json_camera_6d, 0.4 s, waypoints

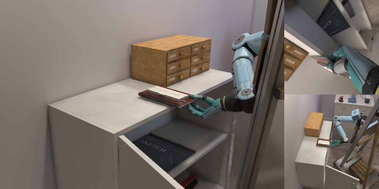R 201 20 1284, -82 -45 35, -26 84 48, 4, tips 16 38 124, 22 57 126, 4 57 125, -12 55 121, -27 53 110. Camera 1270, 0 -94 -35
{"arm": {"position": [0.201, 0.020, 1.284], "rotation": [0.507, -0.302, 0.807, -0.258, 0.841, 0.476], "gripper": 0.004, "thumb": [0.016, 0.038, 0.124], "index": [0.022, 0.057, 0.126], "middle": [0.004, 0.057, 0.125], "ring": [-0.012, 0.055, 0.121], "little": [-0.027, 0.053, 0.110]}}

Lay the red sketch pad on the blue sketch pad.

{"arm": {"position": [0.204, 0.002, 1.274], "rotation": [0.506, -0.295, 0.810, -0.291, 0.826, 0.483], "gripper": 0.000, "thumb": [0.020, 0.073, 0.104], "index": [0.020, 0.035, 0.115], "middle": [0.005, 0.046, 0.120], "ring": [-0.012, 0.051, 0.119], "little": [-0.027, 0.053, 0.110]}}
